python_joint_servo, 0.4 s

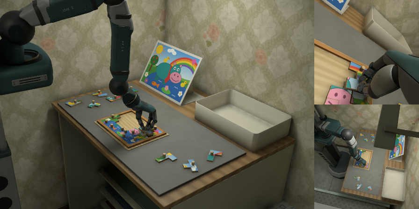R joints 13 65 119 -41 0, 501 -84 55, 0 0 -100, 97 -22 0, 4, tips 15 36 124, 22 55 126, 4 55 125. Torso joints 808. Camera -152 -1271 850, 46 77 -45, 86 -50 2
arm.servo_j([0.223, 1.137, 2.076, -0.716, 0.003])
arm.gripper.move(0.004)
arm.move_thumb(0.015, 0.036, 0.124)
arm.move_index(0.022, 0.055, 0.126)
arm.move_middle(0.004, 0.055, 0.125)
torso.move(0.808)

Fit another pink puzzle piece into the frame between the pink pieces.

arm.servo_j([0.230, 1.150, 2.077, -0.744, 0.084])
arm.gripper.move(0.000)
arm.move_thumb(0.016, 0.042, 0.122)
arm.move_index(0.021, 0.051, 0.124)
arm.move_middle(0.004, 0.053, 0.124)
